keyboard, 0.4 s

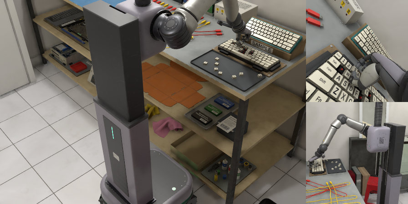R 407 947 1628, 0 100 0, 78 0 62, 5, tips 15 26 91, 15 50 92, 5 37 53, -8 36 47. Base. Camera 976, -3 62 78, 100 4 0

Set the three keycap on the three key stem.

> f1 z5 thumb -1 -10 2 index -1 8 2
